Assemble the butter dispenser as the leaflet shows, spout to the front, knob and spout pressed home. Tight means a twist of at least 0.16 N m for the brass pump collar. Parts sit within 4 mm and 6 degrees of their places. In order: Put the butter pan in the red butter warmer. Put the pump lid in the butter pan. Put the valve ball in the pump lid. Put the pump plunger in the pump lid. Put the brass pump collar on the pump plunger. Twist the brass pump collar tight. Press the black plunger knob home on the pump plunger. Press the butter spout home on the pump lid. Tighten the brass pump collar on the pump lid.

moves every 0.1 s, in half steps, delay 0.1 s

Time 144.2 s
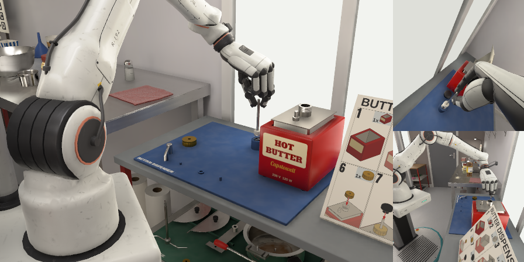C523 R546594538512599507587493450000t522553677i523581679m509562606r486557594l470556584e472497455

Rt500504498i500496498m500500499
Rt501510496i501490496m500500496r500501497l500500498
Rt501515494i502485494m500499495r500500496l501501496
Rt501515495m500500495r500500496
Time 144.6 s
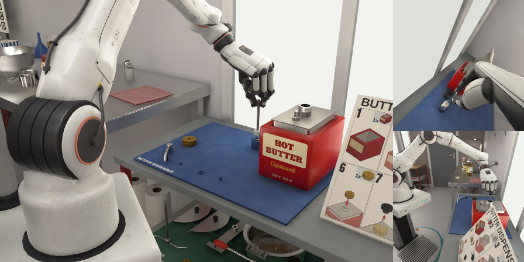C523 R546594538512599507587493450000t522554677i523579678m509562604r486557593l470556584e472497455

Rt501515495i502485494m500500495r500500496l501501496
Rm500500496r500500496l501501497
Ri503485495m500500496r500501496l500501497
Rt502515495m500500496r500501496l500501497
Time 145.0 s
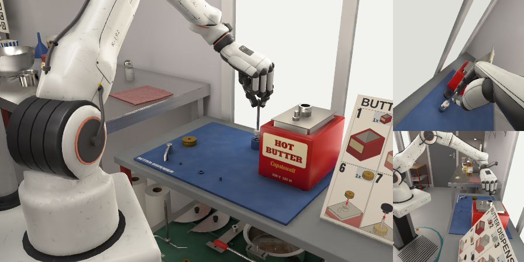C523 R546594538512599507587493450000t521555676i523578678m509562598r486557588l470557579e472497455

Rm500500496r500501496l500501497
R499494497m500500496r500501496l500501497
R499478497m500501496r499501497l500501497
R499458497
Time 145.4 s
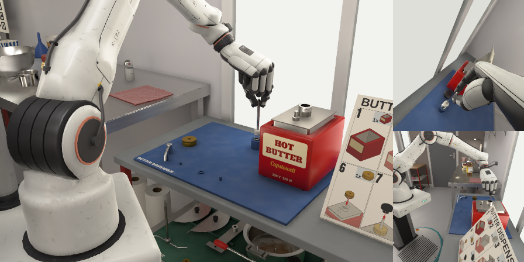C523 R546593538512599507587493450000t521555676i524578678m509562593r486558582l469559574e472497455

R499440493m500501498r499502498
R503426488499498497500
R509414476496500494500
R514408465494500493500
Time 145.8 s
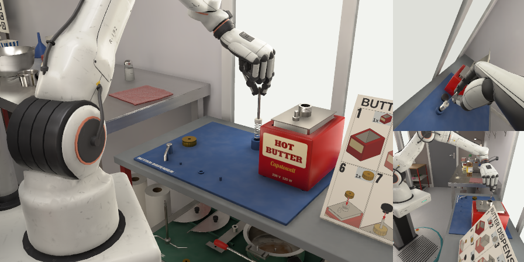C523 R546582537513599507587492451000t521555676i524578678m509564589r485560580l469559572e471493452

R519406460493500490500
R520402456493500490500
R518404456493500490500
R519406454492500488500
